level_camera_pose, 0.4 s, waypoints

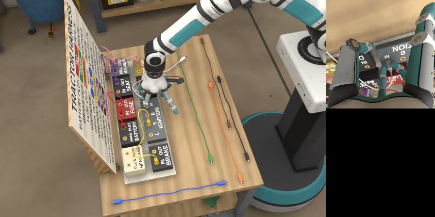R -90 1112 781, -8 100 -4, -86 -9 -51, 61, tips 0 -38 146, 109 -35 133, 15 37 145, -15 36 144, -113 -37 129. Base. Camera 1171, -4 84 55, 100 5 0
R477778445492600496414491449061t500500500i500500500m500500500r500500500l500500500 B500500500

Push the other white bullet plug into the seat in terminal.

R478778445492600496414491449060t500501500i504499496m506494501r493496503
